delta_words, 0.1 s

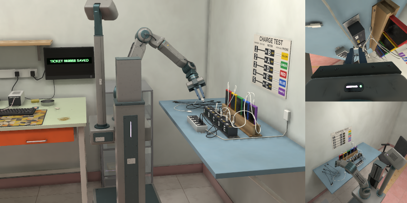R 298 557 2236, 30 69 -66, 92 -40 0, 15. Base. Camera 670, 0 25 97, 100 0 0

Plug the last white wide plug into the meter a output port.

R right 3 up 8 near 9 tipaway 10 cw 6 tipright 8 close 15 B500500500
